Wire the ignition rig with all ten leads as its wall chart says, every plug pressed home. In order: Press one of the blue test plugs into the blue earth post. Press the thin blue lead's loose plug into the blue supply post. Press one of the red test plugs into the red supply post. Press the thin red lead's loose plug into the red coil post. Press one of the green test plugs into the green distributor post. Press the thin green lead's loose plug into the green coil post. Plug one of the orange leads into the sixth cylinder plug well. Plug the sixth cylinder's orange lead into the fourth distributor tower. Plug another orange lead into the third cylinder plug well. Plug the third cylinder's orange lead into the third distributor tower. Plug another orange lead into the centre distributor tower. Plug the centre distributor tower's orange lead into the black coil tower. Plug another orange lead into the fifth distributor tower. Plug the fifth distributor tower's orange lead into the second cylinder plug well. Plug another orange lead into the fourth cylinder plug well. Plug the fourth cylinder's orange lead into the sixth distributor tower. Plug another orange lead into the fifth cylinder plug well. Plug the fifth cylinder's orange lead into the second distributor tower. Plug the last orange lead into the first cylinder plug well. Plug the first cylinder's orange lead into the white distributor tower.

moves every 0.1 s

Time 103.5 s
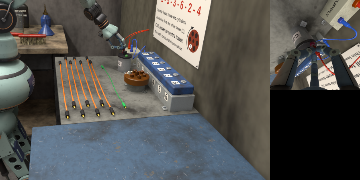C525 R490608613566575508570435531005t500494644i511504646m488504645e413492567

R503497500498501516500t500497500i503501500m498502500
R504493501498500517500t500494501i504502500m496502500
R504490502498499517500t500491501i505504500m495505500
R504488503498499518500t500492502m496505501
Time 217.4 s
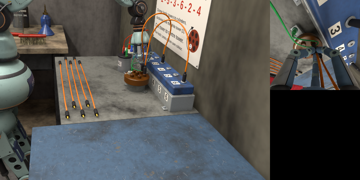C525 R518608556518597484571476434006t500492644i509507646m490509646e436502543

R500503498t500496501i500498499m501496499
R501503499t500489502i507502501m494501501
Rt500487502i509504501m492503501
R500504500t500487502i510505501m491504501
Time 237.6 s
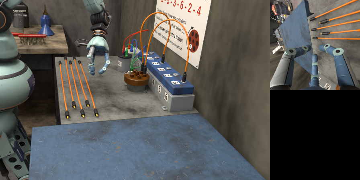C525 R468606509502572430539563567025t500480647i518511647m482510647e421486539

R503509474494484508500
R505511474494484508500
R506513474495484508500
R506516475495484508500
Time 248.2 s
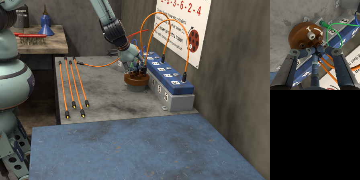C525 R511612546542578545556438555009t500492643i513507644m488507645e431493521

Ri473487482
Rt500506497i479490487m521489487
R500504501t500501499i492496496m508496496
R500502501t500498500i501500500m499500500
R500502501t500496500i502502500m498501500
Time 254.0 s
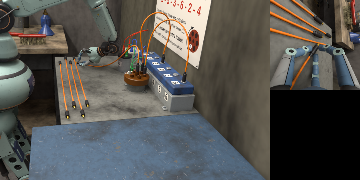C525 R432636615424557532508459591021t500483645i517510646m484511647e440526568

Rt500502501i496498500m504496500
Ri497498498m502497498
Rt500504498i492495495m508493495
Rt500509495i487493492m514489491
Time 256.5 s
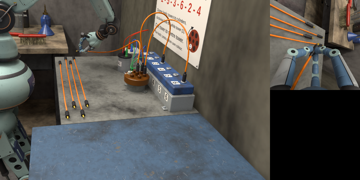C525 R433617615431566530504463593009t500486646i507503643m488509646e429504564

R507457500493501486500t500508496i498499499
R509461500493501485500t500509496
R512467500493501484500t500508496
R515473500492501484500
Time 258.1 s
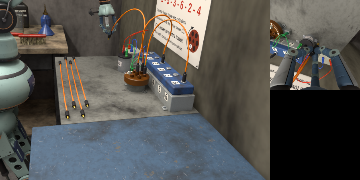C525 R472588614522597489495512599008t500486646i506503642m487508646e407486563

R532510495493500484500
R535515491493500485500
R533516489494501488500t499513493
R527514489496501491500
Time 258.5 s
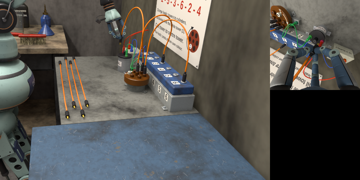C525 R487593610542588480500523597008t500486646i506503643m487508646e411491567

R518511492498500494500
R510507495499500496500t500511495i492496495m516490491
R504503497t500509496i494497497m514491492
Rt500507497i497499498m511492494
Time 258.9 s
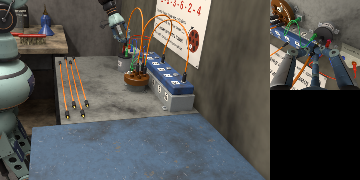C525 R493596608547585478501524597008t500486645i506503643m488509646e414493568

Rt500508497i496499498
hold
hold
hold
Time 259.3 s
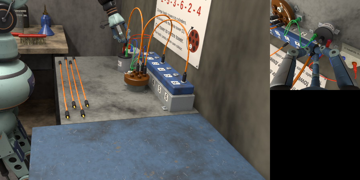C525 R493596608547585478501524597008t500486646i507503643m489510646e414493568

hold
hold
hold
hold
hold
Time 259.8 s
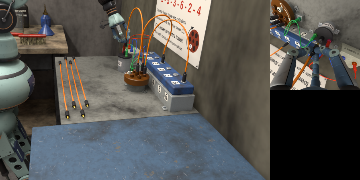C525 R493597608547585478502524597008t500486646i507503643m489510646e414493568

R500502500500500501500
R500505500501500502500
R499506500
R499506500
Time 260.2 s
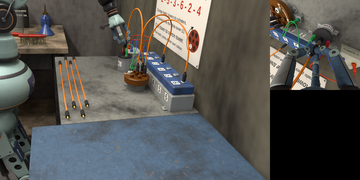C525 R493598608546586478501524597008t500486646i507503643m489510646e414494568

R500506501
R501505501
R501504500
R500504499
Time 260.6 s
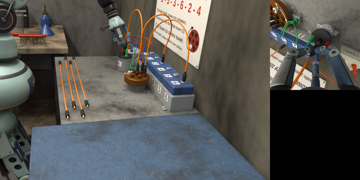C525 R493600608546586479501524597008t500486646i507503643m489510646e415495569

hold
Rt500509496i495498497m511490493
Rt500510495i493497496m513489492
Rt500512494i492496495m514488491
R500502500t500513493i490495494m516487489
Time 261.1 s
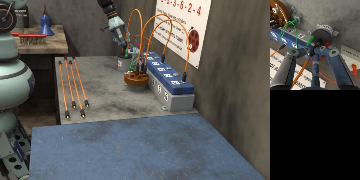C525 R493601608546586479501524597008t500486646i506503643m489510646e415495569

R500504500i489495493m517487489
R500507500t500514493
R500509500i489494493m518486488
R500510500
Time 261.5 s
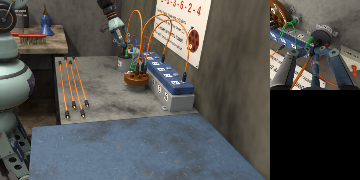C525 R492602608546586479501523597007t500487646i506503642m489510646e416496570

R500512500
R500513500500500501500
R500511500
hold
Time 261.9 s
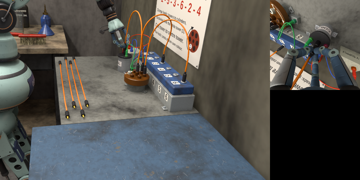C525 R492604608546586479501523597007t500486646i505502642m488509646e416497570

hold
hold
R501505500t500513494i492497496m517489490
R501502500t500505497i501501500m508494495
R500502500t500496500i510507504m497500500
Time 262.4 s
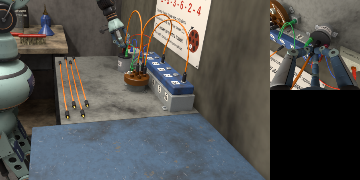C525 R492604608546586479501523597008t500485646i506502642m488509646e416497570

R500502500t500492500i514509504m493502500
Rt500492501m493502501
Rm493502501
Rt500499501m495502501
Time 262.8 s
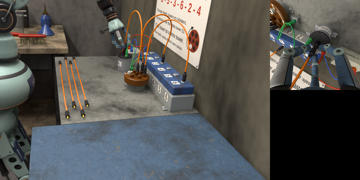C525 R492604608546586479501523597028t500477647i519511646m480510647e416497570

hold
Rt500501500m499501500
Rm501500500
hold
Rm502500500
hold
R499500500t500501500i499500500
R495497502t500505498i495497498m506497497
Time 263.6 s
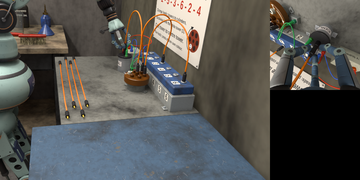C525 R492604608545586479501523597028t500478647i519511646m480511647e416497570

R488493504499500501500t500501500i499500500m501500500
R478488504498500501500t500504498i495497498m506497497
R471485500496499502500t500498501i501501501m500500501
R471488484494499503500
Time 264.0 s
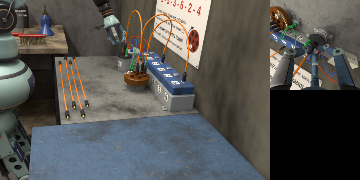C525 R483599609544587476500526596021t500482645i516509645m484509645e411492570

R474494467492500504500
R482500455492500504500
R489504449492499504500
R492506449492499505500
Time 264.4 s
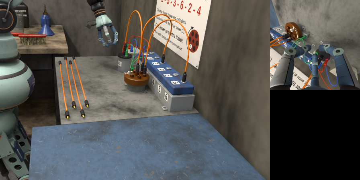C525 R475598594541586468498536593025t500479647i517510646m482510647e407485563

R492505449492500505500
R492504449492500504500
R492504449492499504500
R492503448492499504500
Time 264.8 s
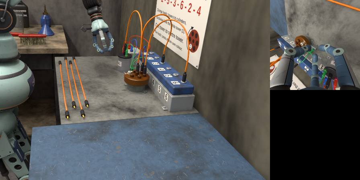C525 R471600568535584458493547588025t500479647i517510646m482510647e407482555

R492503448492500504500
R492504449492500504500
R492504450492499504500
R491506449492499503500
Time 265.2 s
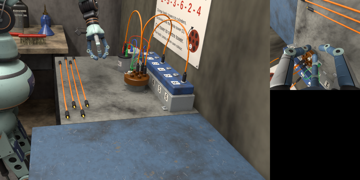C525 R467602545530581449489556582025t500479647i517510646m482510647e407479548

R491508449492500503500
R493509450492500504500
R493512450492500504500
R493517452492499504500
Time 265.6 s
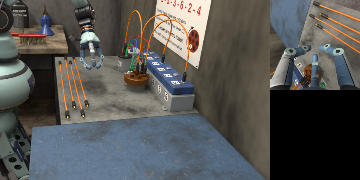C525 R463606522526576441485564575025t500479647i517510646m482510647e411480542

R494523455492499504500
R496532462493499503500
R498539469494500502500
R499537480495500502500
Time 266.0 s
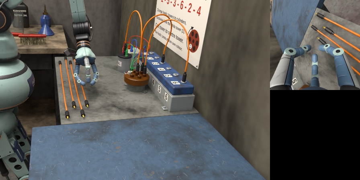C525 R460617506523572434480570569025t500479647i517510646m482510647e425490540

R500531489
R500523495498499500500
R501513498
R501506499500500500500
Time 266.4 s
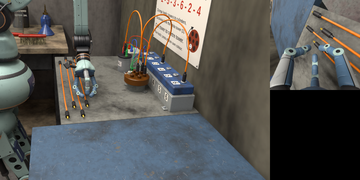C525 R460629501523569431479572566025t500479647i517510646m482510647e435499541

hold
hold
hold
hold
R501502497
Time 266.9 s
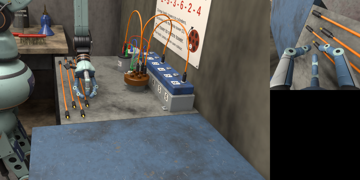C525 R460630501522569431479572566025t500479647i517510646m482510647e435500541

R503505494
R504509493
R503511495
R501511498
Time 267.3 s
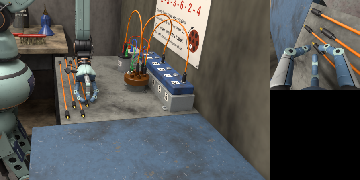C525 R461634499522569431479572566025t500479647i518509646m482510647e438503539

R500509499
R498505499
R497502499
R498503499i499505502m500502500
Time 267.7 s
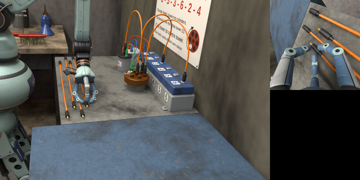C525 R460635498522569431479572566024t500479647i518507646m482509646e439504539

R499504500i500506502
R499504500i501507502
Rt500505500i501505501m505501500
Rm505501501
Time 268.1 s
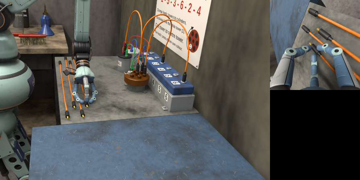C525 R460636499522569431479572566021t500480647i516505645m482507646e440505540

Rt500505500
Rt500502500i501505502
Rt500504498i495502499m505500498
Rt500508496i489498497m511497495
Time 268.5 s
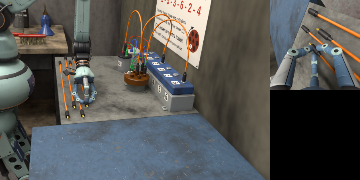C525 R460636499522569431479572566014t500486646i515504645m486505646e440505540

Rt500513494i484495493m516493491
hold
Ri485496493
Rt500510495m515494492
Ri485496493
hold
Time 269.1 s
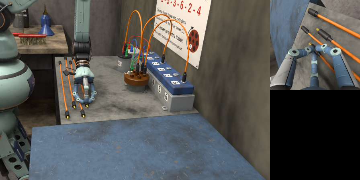C525 R460636498522569431479572566010t500488645i514503645m488505645e440505540

hold
R501498499
R501492499
R501485500t500508496i487497494m513495493
R500481500t500506498i489498496m511496495
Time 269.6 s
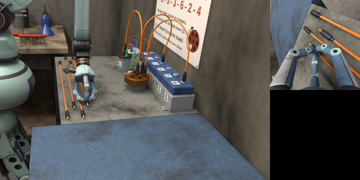C525 R460633498522569431479572566010t500489645i513504645m488505646e437502539

R499486500
Rt500506497
Rt500505497i490497495m510496495
Rt500503498i492498496m508496496
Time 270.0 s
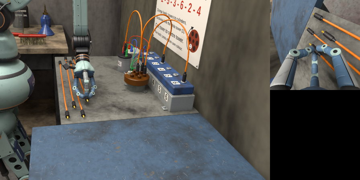C525 R460629498522569431479572566010t500490645i514505646m487506646e435499538

Rt500502499i493499497m507497497
R500499500
R500493500501501500500t500503498m508497496
R500486500503501500500
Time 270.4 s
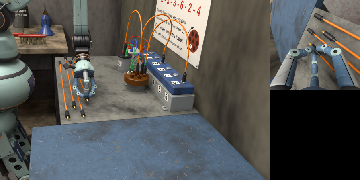C525 R460629498522569432479572566011t500489646i514505646m487506646e434497538

R501477500507502500500
R502468500509503500500i492498496m509497495
R504461501512505500500t500505498i490497496m511496495
R506459502514506501500i489496495m511495494
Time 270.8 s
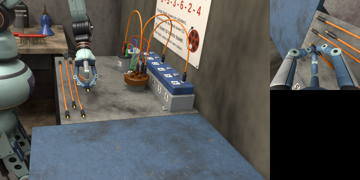C525 R461615499519578441483562577011t500489645i514505645m487506646e420483532

R510463504516506501500t500507497i487495494m513494493
R514469506517506500500t500507496i486494493m514493492
R517476508517506500500t500505497i488496494m512495493
R519483510517506500500t500503498i491498496m510496495
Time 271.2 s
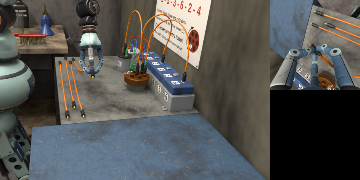C525 R467601502515591460491541591009t500490645i513504645m487506646e405474525

R521488511517506500500
R522491511517506500500t500504498i490497495
R523494511517506500500t500505497i488496494m512495494
R523495511517506500500t500505498i489497495
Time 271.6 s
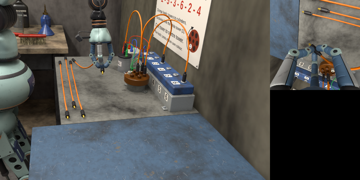C525 R475597506513597480499521598010t500490645i514504645m487506646e406475522

R523497512518506500500
R523499512518506500500t500506497i487496493m513494493
R525499512518506500500t500505498i488496494m512495494
R525500512517506500500t500506497i487496493m513494493
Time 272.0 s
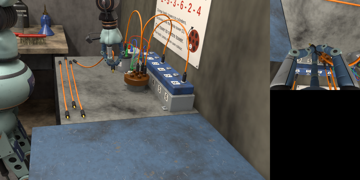C525 R487596513512599507510491599010t500490645i514504645m487506646e412478518

R524501512517506499500t500507496i486495492m514493492
R524501512517506499500
R524501512517506499500i486495493
R524502512518506499500i485495492m515493491
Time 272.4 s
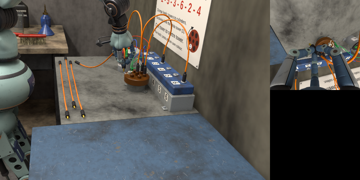C525 R498596519515594530518467593009t500490645i513504645m487506646e420484514

R523504512518506500500t500507496m516493491
R523506515517506500500i484495492
R522510521517507500500
R521514527516506499500
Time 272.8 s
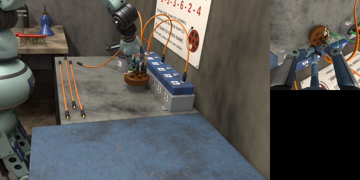C525 R507598525518585549525447581009t500490644i513504645m488506645e429492510

R516515527513505499500i484495491
R511513524510504500500
R506510517507502500500
R503506511504501500500t500505497i486497493m514494492
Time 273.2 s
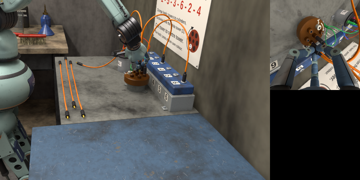C525 R514604536522574563530433568009t500490644i513504645m488506645e436499510

R501503505t500503499i488498495m511495495
hold
Rm511495494
R500500500
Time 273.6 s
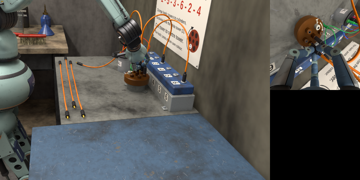C525 R514605538523574564531432567010t500490645i514504645m487505646e437500511

Ri489498495m511496494
Rt500503498i490499495m510497495
hold
Rt500503499i490499496m509497496
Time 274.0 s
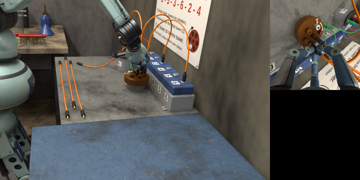C525 R514605538523574564531432567010t500490645i514504645m488506646e437500511

Rt500503499i489498495m510496495
Rt500504498i488498494m511495494
R500500500501500500500i488498495
R501503498503500501500m510496495
